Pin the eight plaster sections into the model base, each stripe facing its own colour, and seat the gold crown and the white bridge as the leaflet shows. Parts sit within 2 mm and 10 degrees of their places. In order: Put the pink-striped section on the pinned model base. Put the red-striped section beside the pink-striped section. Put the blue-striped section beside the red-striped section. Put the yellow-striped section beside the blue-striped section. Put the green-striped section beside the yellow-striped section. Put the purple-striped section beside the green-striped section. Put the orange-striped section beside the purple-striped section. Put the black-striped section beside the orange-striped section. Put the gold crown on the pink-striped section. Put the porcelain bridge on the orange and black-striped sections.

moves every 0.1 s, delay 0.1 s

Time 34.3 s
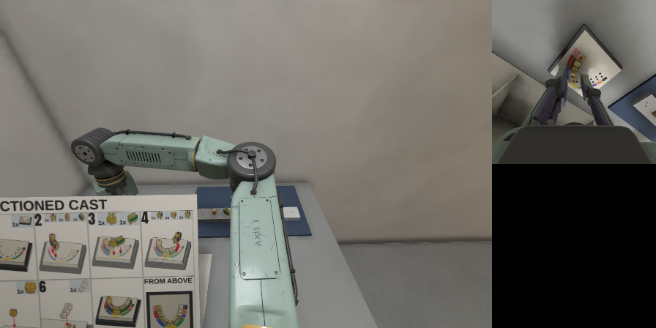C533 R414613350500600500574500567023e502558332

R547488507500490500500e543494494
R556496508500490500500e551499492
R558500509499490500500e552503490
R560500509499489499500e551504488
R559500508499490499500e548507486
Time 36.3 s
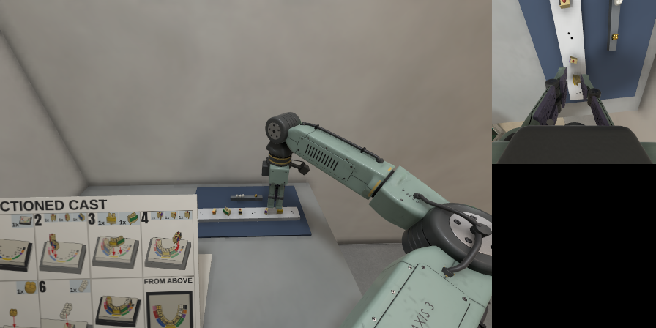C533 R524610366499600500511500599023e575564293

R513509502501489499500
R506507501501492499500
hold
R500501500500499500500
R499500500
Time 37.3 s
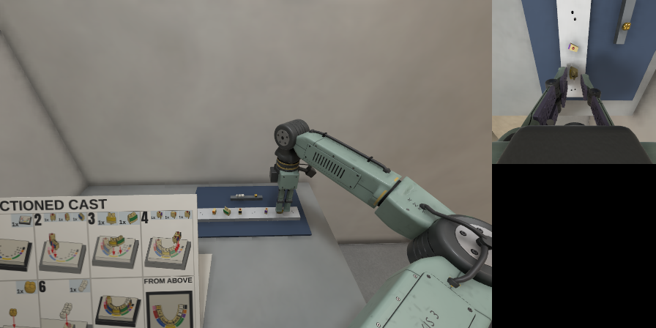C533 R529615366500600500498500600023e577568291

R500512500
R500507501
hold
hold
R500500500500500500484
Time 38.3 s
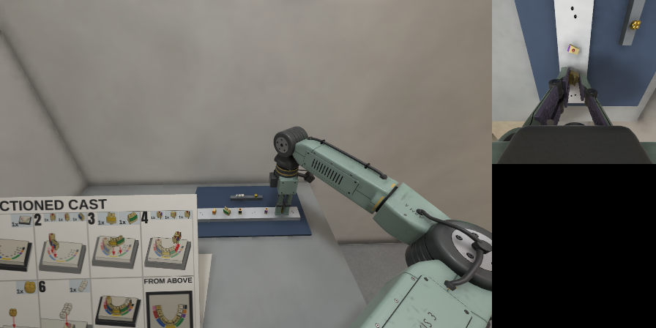C533 R529619366500600500498500600016e578571291

hold
hold
hold
hold
R500493500
R499484499e498489500
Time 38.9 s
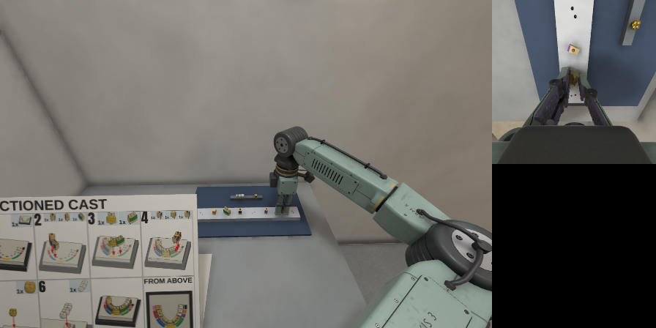C533 R529619366500600500498500600015e578571291

R493474498e495483503
R485469497e492481506
R468474495e488484512
R454484492e484487518
R445493491e482492522
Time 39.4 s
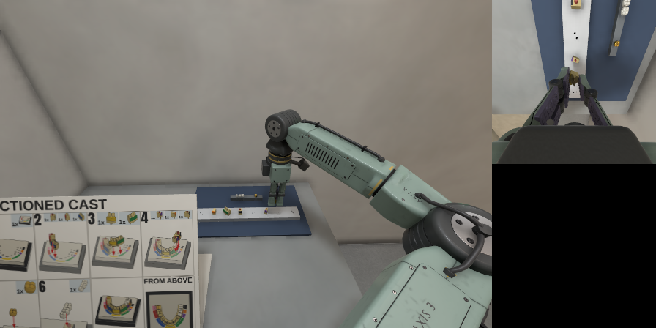C533 R520607365500600500498500600015e575564293

R443498490e479492524
R443500490e476492525
R443500490e475494525
R444500490e472495526
R443500490e469494526
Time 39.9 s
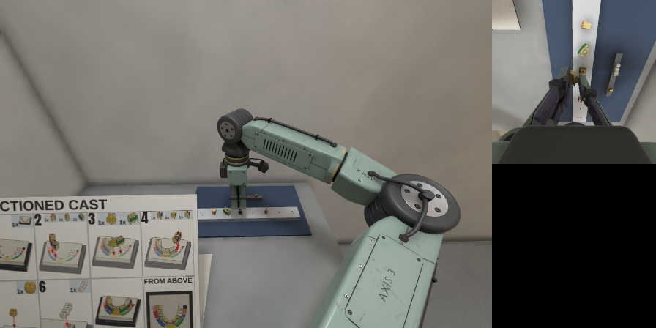C533 R490606360500600500498500600015e564559305

R443500490500501500500e466493525
R442500490e463493525
R444500491e462494523
R444500491500500501500e459495522
R443500490e458496520
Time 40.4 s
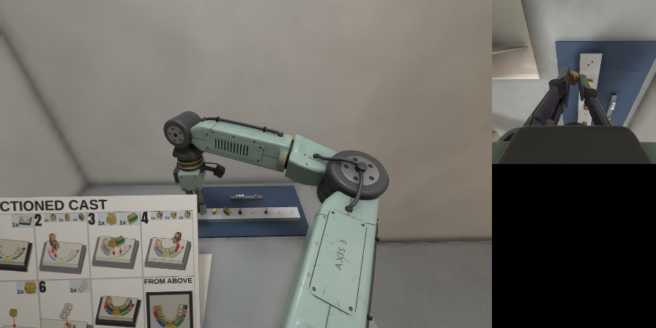C533 R461606355501600500499500600015e545556319

R444500490e456497518
R445499490e455496515
R447500491e455497512
R452500492e459498509
R458501493e464500507
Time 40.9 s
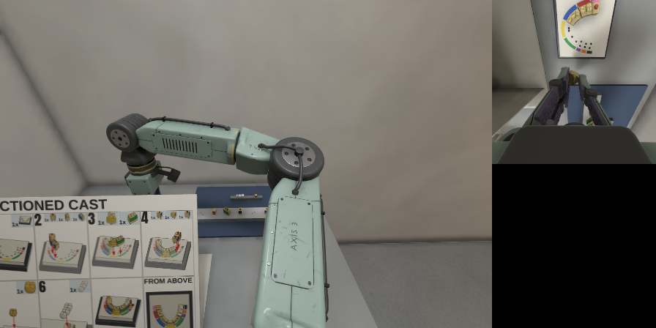C533 R433606350501600500499500600015e522553328

R466502494e470501505
R474504495e477501503
R483506497
R489506498
hold
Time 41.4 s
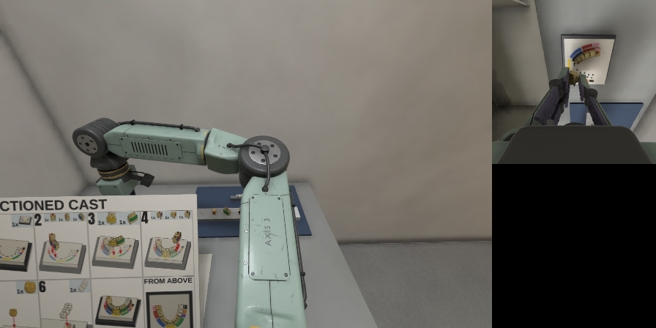C533 R419608348500600500499500600015e507554330

R499501500
hold
hold
R500503500
R500507501
R499511501
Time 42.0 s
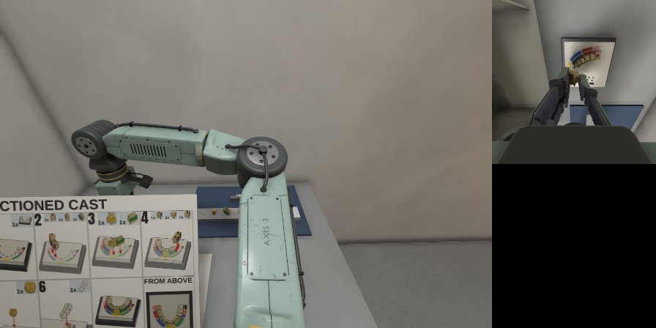C533 R418609348500600500499500600015e506555330

R499512500
R499511500
R500509501
R500507501
R500506500
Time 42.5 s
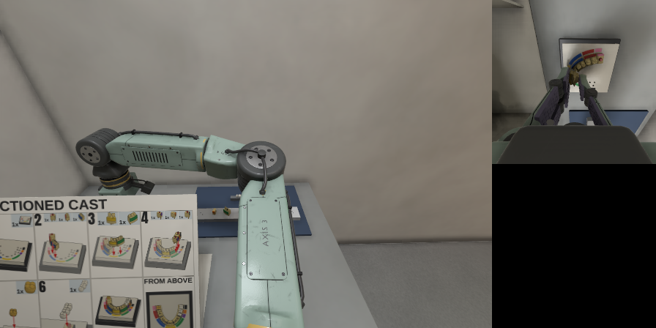C533 R417614348500600500499500600015e506558331

R500505500
R500506500
R500506500
R500505500
R500503500
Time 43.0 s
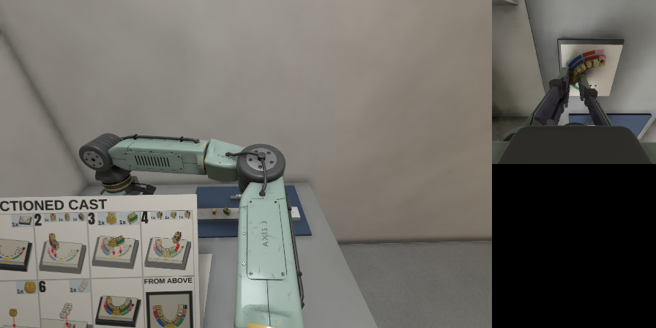C533 R417617348500600500499500600015e506559332

R500502500
hold
R500501500
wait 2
R500501500500500500510
R500501500500500500508
hold
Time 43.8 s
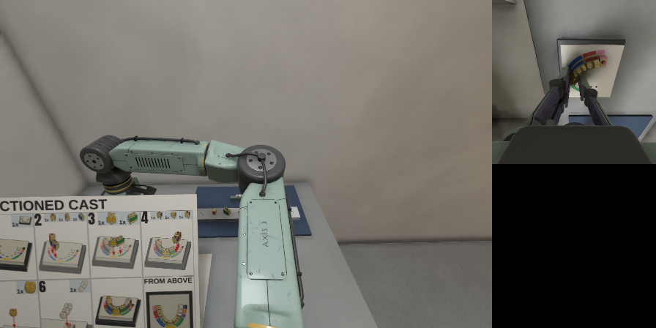C533 R417618348500600500499500600015e506560332

hold
R500496500e500496499
R500489500e499492498
R506481502500503500500e505488496
R517477504500508500500e514487495
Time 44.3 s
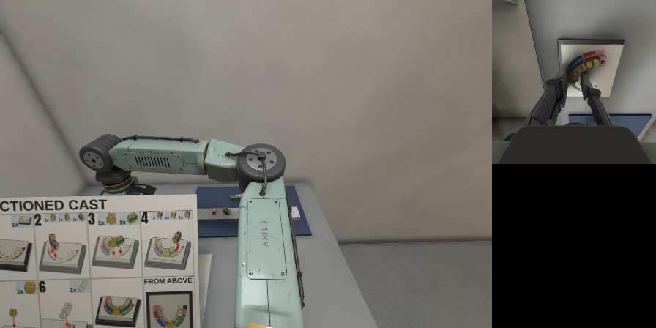C533 R418616348500600500499500600023e506559332

R532480508500512500500e528488493
R545489511499512500500e539493492
R553496514499512500500e546497490
R556499515500512500500e547498487
R558500515500512500500e547501485
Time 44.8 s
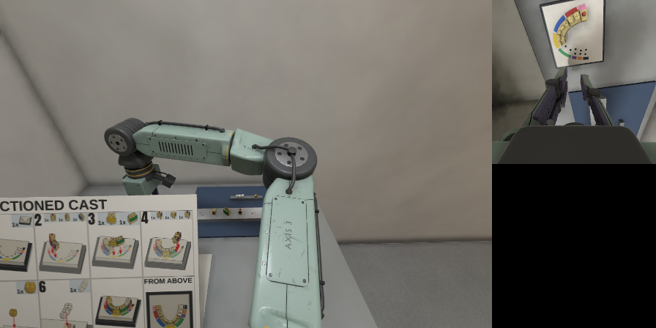C533 R435609352500600500517500599023e522554328

R556500514500512500500e543501483
R557500515499512499500e541500481
R556500515499512499500e538500480
R552501514500512499500e533501481
R547502512500513499500e529501482
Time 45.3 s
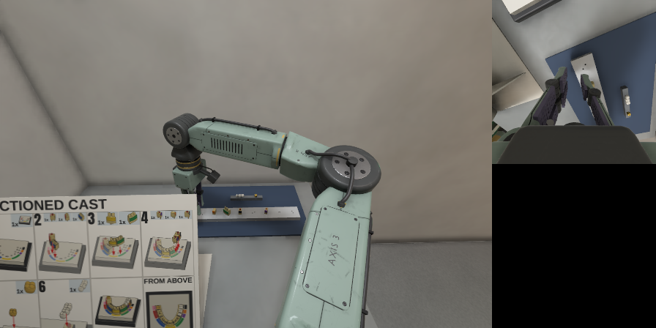C533 R464608360499600500537500593023e544554319

R539504509500513500500e522501485
R530506508500512500500
R520508506500512499500
R512509504500512499500
R505507501500509500500
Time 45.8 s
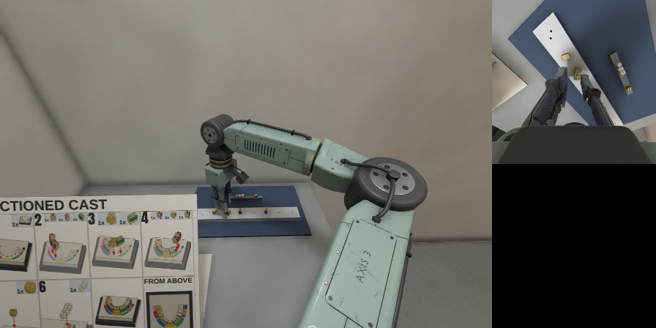C533 R482611365500600500557500582023e555555311

R502504500500505500500
hold
hold
hold
hold
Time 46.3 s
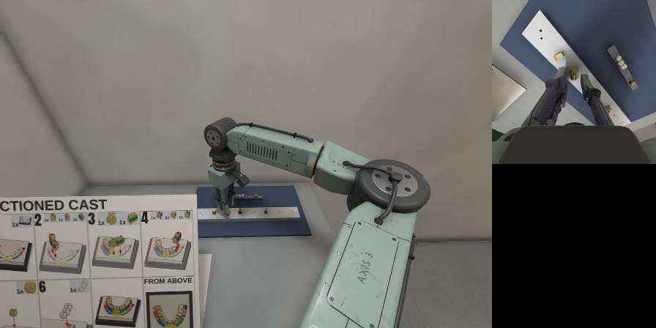C533 R484613365500600500564500577023e556556311

R500506500
R500512501
R500516501
R500514500e501502500
R500509500e501502500
R500504500e501502500
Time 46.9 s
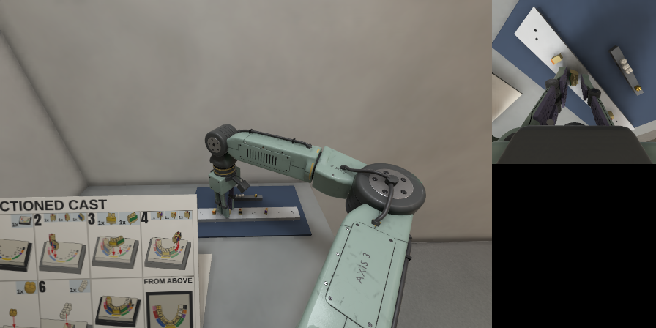C533 R484618365500600500564500577023e556558311

R500502500e500501500
hold
hold
R500500500500500500484
hold
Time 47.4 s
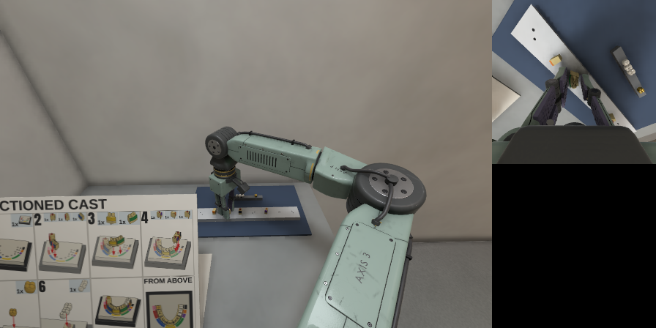C533 R484619365500600500564500577023e557558311

hold
hold
hold
hold
hold
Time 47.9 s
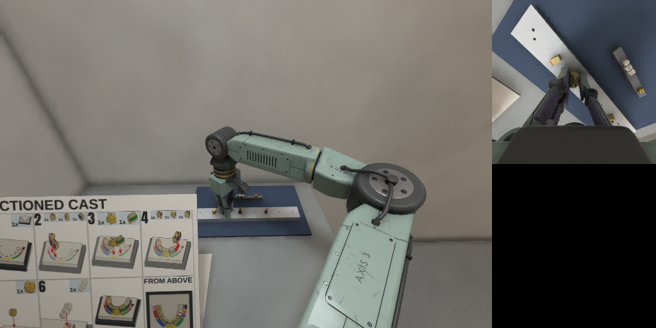C533 R484619365500600500564500577015e557558311

hold
hold
hold
R500492500
R499485500500498500500
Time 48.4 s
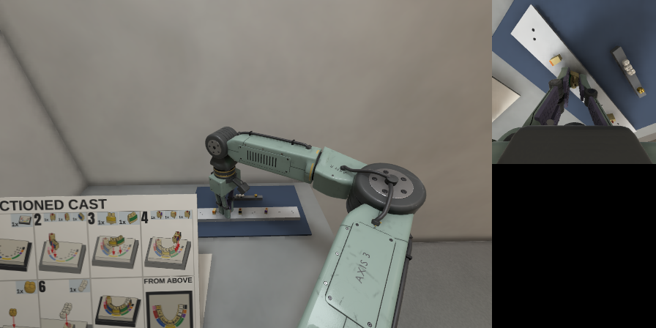C533 R484619365500600500564500577015e557558311

R498478499500492500500
R494476499500485500500
R484476497500481500500
R473480494500480500500e483491510
R464488491500480499500e478492513
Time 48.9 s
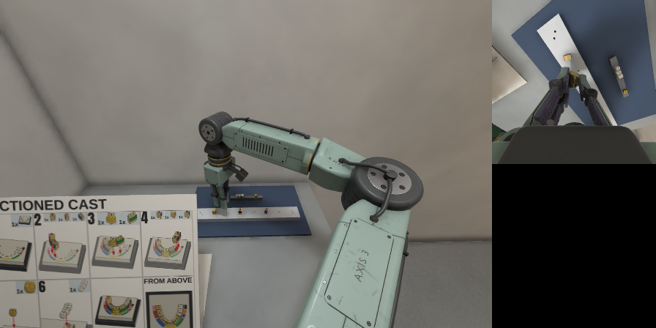C533 R479608364500600500546500589015e554556312

R461495491500481500500e476497515
R460499491500481500500e475502516
R460499491500480501500e474503516
R458500490500480501500e472503516
R458500490500480500500e470502515
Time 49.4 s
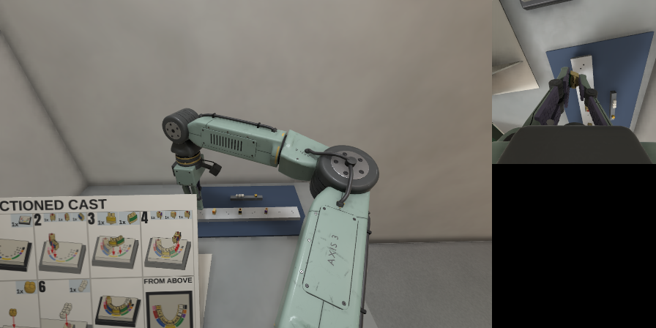C533 R459605360500600500512500599015e542554320

R459501490500480500500e467502515
R459500491500480500500e468503513
R460500491500480501500e468503512
R463500492501481501500
R466500492501481501500
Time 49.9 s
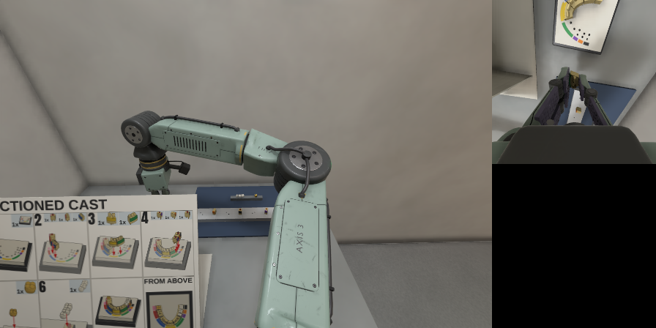C533 R438606355500600499477501597015e525555327

R469501492500480500500
R474501494500480500500
R478502495500480500500e480504504
R482503496500480501500e485504503
R486505497500480501500e489504502
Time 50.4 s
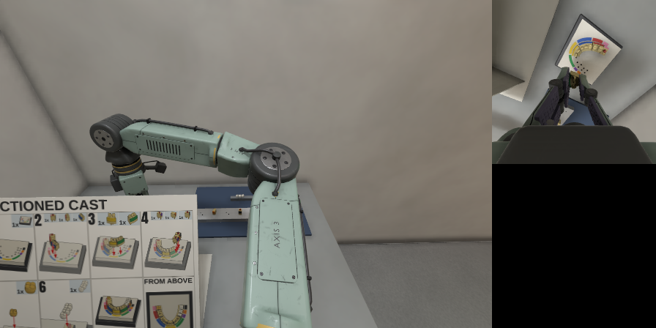C533 R424607352500600500445501583015e512558331

R492505498501481500500
R496504498501482500500
R498502499500488500500
hold
hold
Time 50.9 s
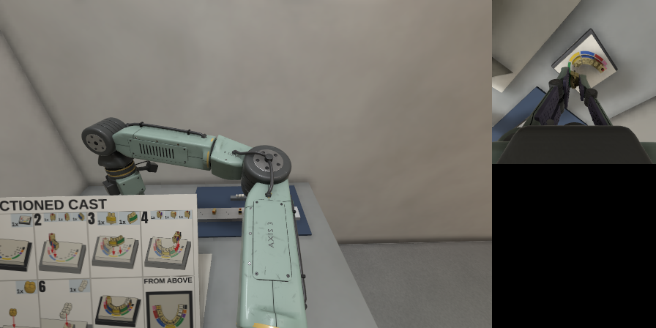C533 R421608351500600500424500565015e509560332

hold
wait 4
R499504499500498500500
R499508499500497500500
R499511499
R499512500500499500500
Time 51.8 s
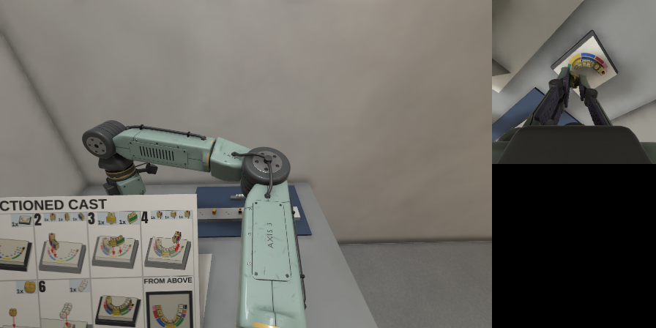C533 R421610351500600500422500563015e508561332

R499511500
R500509500
R500507500
R500507500e501500500
R500509500
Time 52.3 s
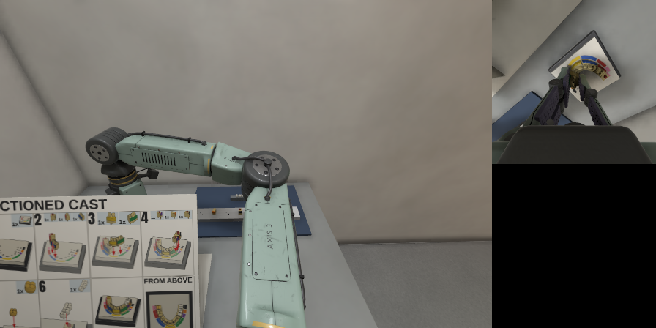C533 R420614351500600500422500563015e508564333

R500511500
R500513500
R499508500
R500502499
R500502500
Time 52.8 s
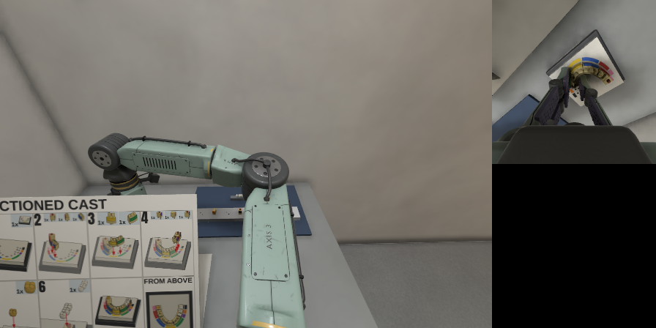C533 R420618351500600500422500563015e509565333

hold
hold
R500500500
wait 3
R500500500500500500510
R500500500500500500508
hold
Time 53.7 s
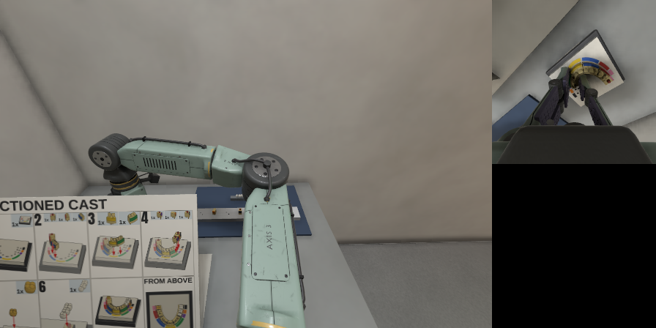C533 R420618351500600500422500563018e509565333

hold
R500498500
R500492499
R503485500500503500500
R512478501500508500500
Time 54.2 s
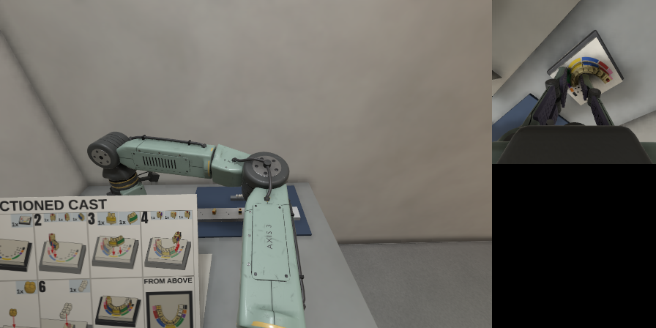C533 R420616350500600500422500563023e509565333

R525479504500513500500
R541485507500516500500e536489492
R551493508500516500500e545493489
R556498509500516500500e549496486
R554501508499515500500e546500485
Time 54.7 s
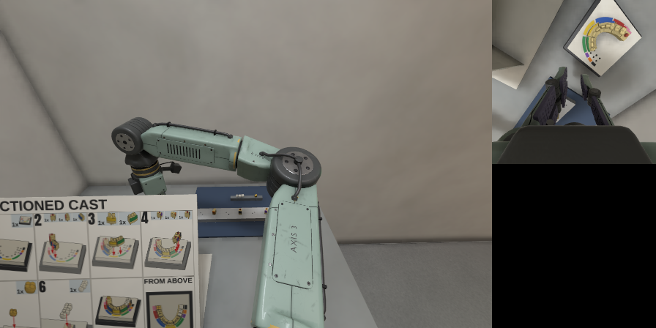C533 R438608353500600501439499579023e522560330

R555500509499516500500e545500483
R555500509499516499500e543501481
R556500509500516499500e542501478
R555501509500515499500e539502477
R556500509500515500500e537501475
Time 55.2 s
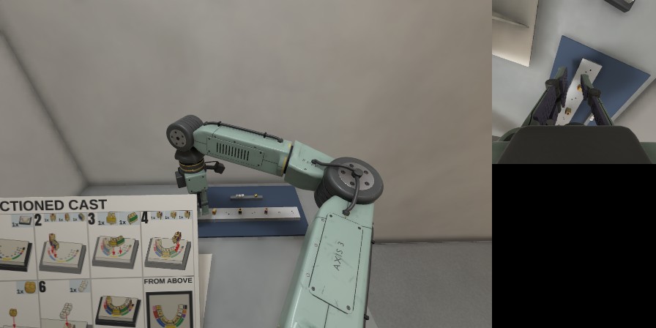C533 R467609357500600501464499593023e546560320

R555500509499515500500e534502475
R555500508499516499500e531501474
R555500508500516499500e528500474
R554500509500516499500e526501474
R550500508500515500500e522502477
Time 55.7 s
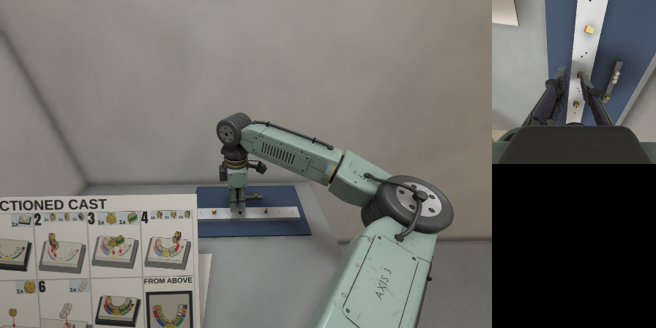C533 R495608362500600500491500600023e563561306

R544502507500515500500e518502480
R537503506500516499500e514501483
R530506505500516499500e510501487
R522508504500516499500
R513508502500515500500
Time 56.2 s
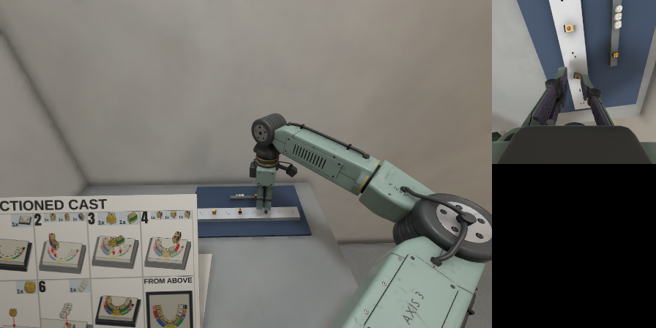C533 R515610365500600500519500598023e572562296

R506507501500513500500
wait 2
R500500500500500500500
hold
R500500500
hold
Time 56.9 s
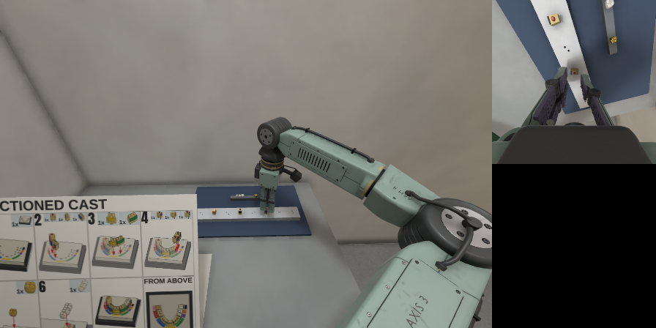C533 R517613365500600500533500594023e573563295

R500505500
R500512500500501500500
R500516500
R500514500e501504500
R500510500
R500505500
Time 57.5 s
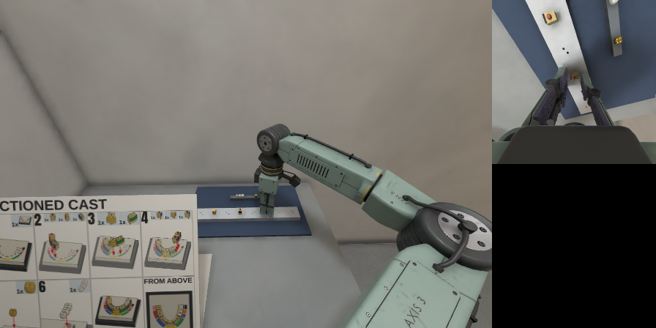C533 R517618365500600500534500594023e574566295

hold
R500501500
R500501500500500500484
hold
R500500500
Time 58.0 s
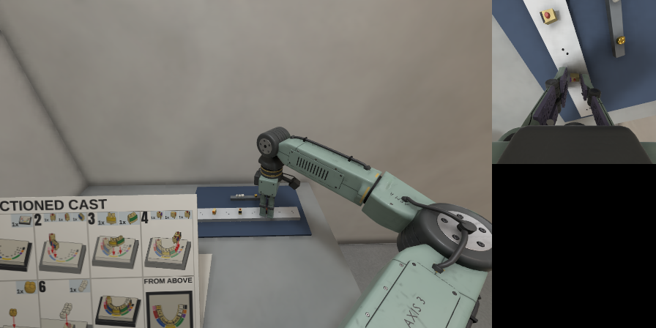C533 R517619365500600500534500594022e574566295

hold
hold
hold
hold
hold
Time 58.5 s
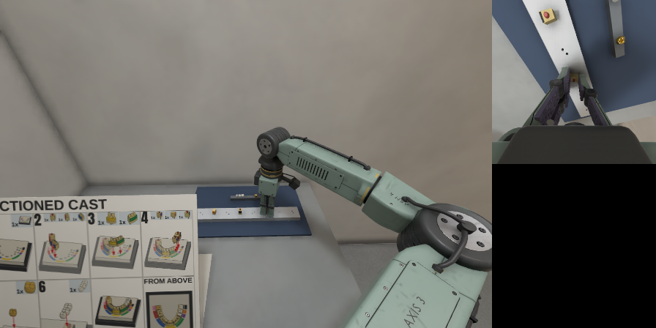C533 R517619365500600500534500594014e574566295

R500492499
R499484499500498500500
R494473499500491500500
R487469499500484500500e492486506
R471474497500481500500e486486513
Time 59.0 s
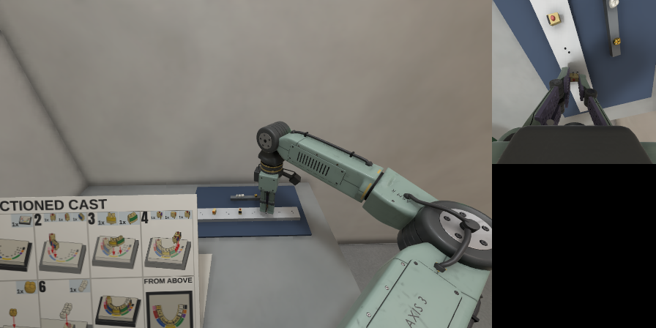C533 R517614365500600500529500596014e573564295

R456483495500480500500e481490520
R446493494500480500500e476495526
R444497494500480500500e473496528
R444500494500480500500e472499528
R445500494500480500500e470499527
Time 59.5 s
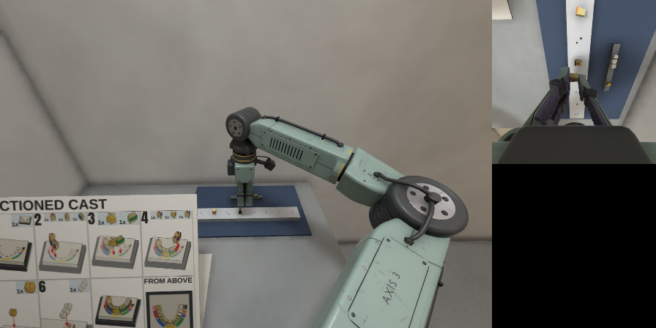C533 R495606363500600500495500600014e563559305

R446501494500480501500e469501526
R444500493500480501500e465501526
R445500493500480500500e463501525
R445500494500480500500e461500523
R444500494500480501500e460501521
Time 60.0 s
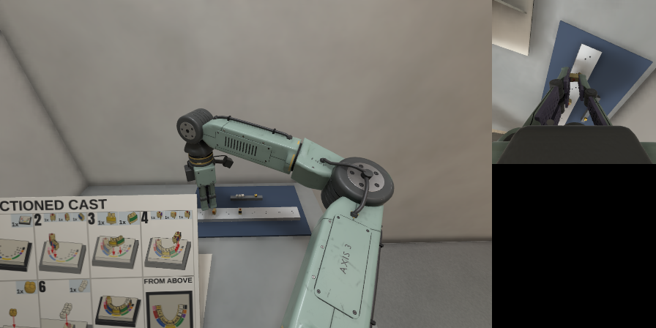C533 R467606360501600500461501592014e546559319

R445500494501480501500e457501519
R446500494501480501500e457502517
R449500494500481500500e457502514
R455501494500481500500e460502511
R461502495500480501500e466503508
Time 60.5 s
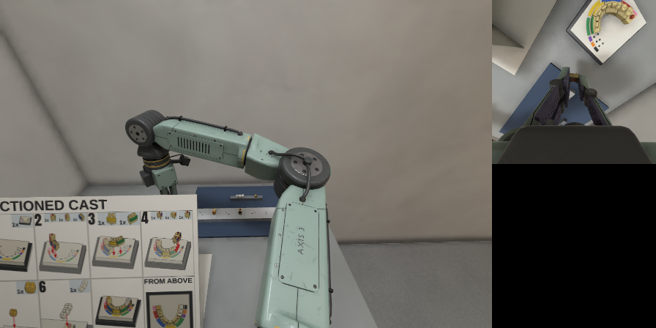C533 R439606357500600500431501572014e524560329

R469502497501480501500
R475504498501480501500
R483506498500480500500
R491506499500482500500
R496504499500488500500
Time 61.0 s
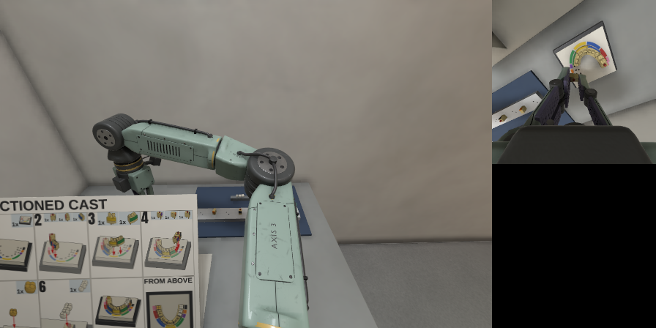C533 R424607355500600500410500544014e510562332

hold
hold
hold
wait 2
R501500501
hold
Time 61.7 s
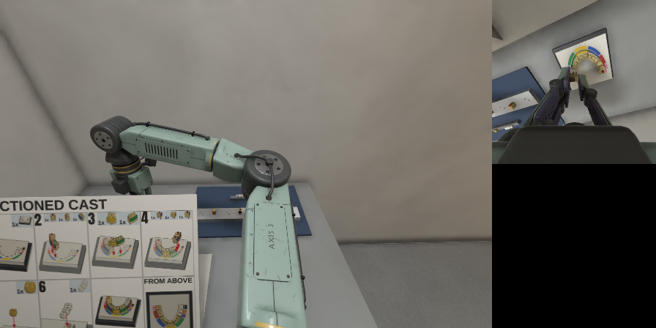C533 R423608355500600500406500534014e509563333

hold
hold
R500503500
R499507500500501500500
R499511500e502502500
R499512499
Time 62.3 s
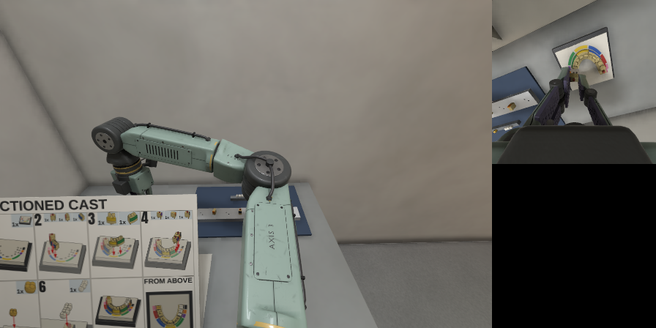C533 R423610355500600500406500534014e509564333

R500511499
R499509500
R500507501
R500506500
R500506499
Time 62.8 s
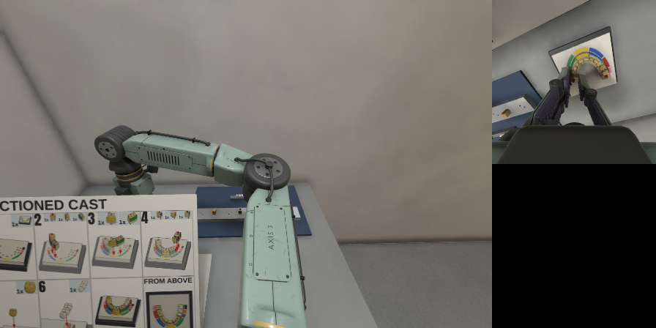C533 R423615355500600500406500535014e509566333

R500507500
R500509500
R500510500
R500511500
R500511500
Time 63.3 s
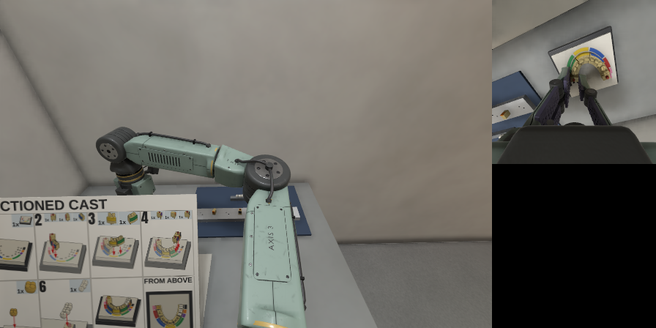C533 R423616355500600500406500535014e509567334

R500502500
hold
hold
R500500500
hold
hold
hold
R500500500500500500510
R500500500500500500509
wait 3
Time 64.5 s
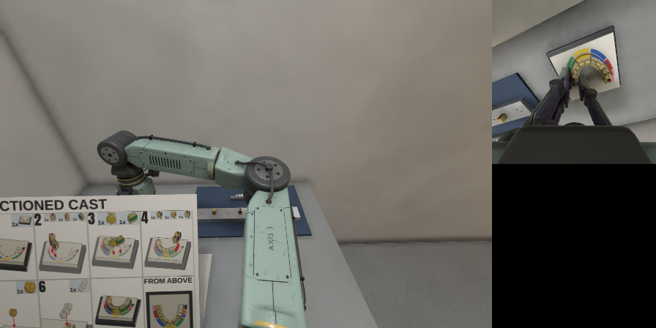C533 R423618355500600500406500535014e510568333

hold
hold
hold
R500498500
R500492500
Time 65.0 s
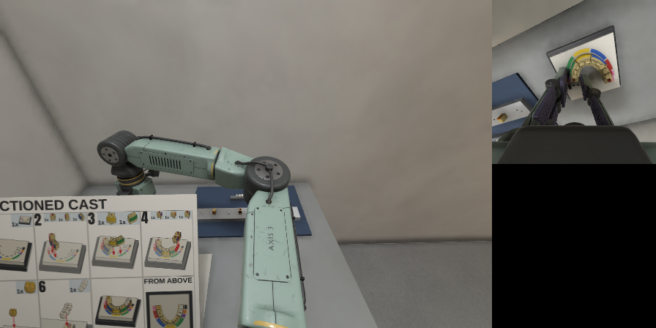C533 R423618355500600500406500535023e510568333

R502485500500504500500
R505481501500511500500
R512481503500517500500
R523486505500519500500e520489495
R532491506500520500500e530491493
